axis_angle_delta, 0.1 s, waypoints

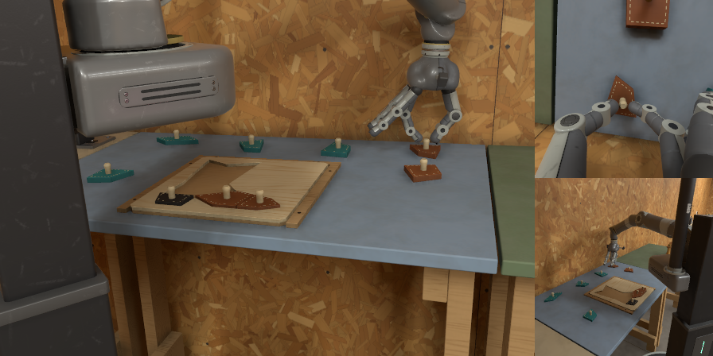R 785 180 48, -5 4 -100, -78 62 6, 16, tips 0 -21 176, 30 120 161, 0 18 178, -30 120 161. Base. Camera -173 -687 366, 49 81 -31, 85 -53 -5

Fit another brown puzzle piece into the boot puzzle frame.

position: 0.1 0.0 -0.6; rotation: 0.17 0.51 0.84 0.5; gripper: 1.7; thumb: 0.0 0.0 0.0; index: 0.0 0.4 -0.4; middle: 0.0 0.0 0.0; ring: 0.0 0.4 -0.4
base: 0.0 0.0 0.0
